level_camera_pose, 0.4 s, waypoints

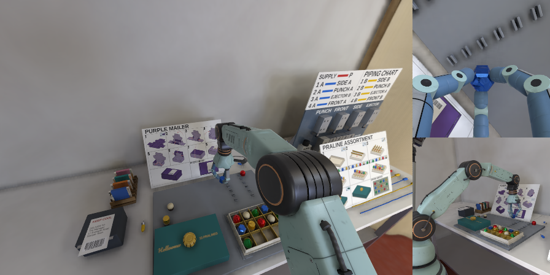R 79 530 515, 0 100 -1, -67 0 -74, 22, tips 0 -18 146, 17 10 146, -17 9 146. Base. Camera 1460, 0 51 86, 100 0 0
R520633379500600499433500426022t500500500i500500500m500500500 B500500500

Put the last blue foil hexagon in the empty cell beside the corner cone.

R529629358500600499419499441007t500505498i494496497m506496497 B499500500
